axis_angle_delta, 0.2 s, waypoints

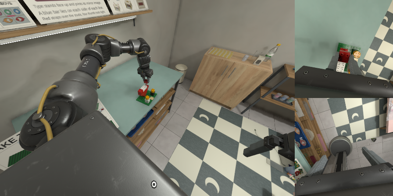R 347 -155 349, 0 0 -100, 0 -100 0, 110. L 613 498 142, 20 5 -98, 19 -98 -1, 30. Base. Head 40 47. Camera 112 74 644, 52 43 -74, 64 -77 1

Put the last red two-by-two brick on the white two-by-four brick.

right position: -0.1 0.1 0.0
left position: 0.0 0.0 -0.8; rotation: -0.72 -0.54 -0.43 0.6; gripper: 0.0
base: 0.0 0.0 0.0
